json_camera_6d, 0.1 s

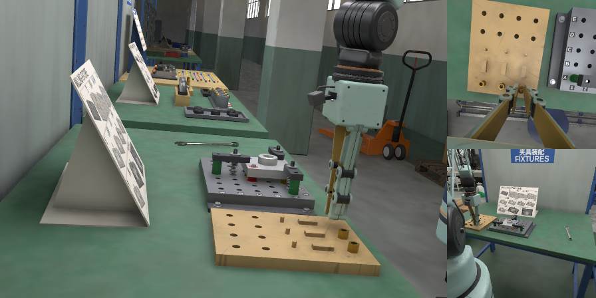R 217 108 1014, -11 97 21, -6 -22 97, 16. Camera 351, 10 -97 -22
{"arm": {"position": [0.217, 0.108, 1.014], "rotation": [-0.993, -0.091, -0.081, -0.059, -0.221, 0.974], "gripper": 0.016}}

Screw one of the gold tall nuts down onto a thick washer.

{"arm": {"position": [0.218, 0.063, 1.022], "rotation": [-0.987, -0.072, -0.145, -0.125, -0.225, 0.966], "gripper": 0.013}}
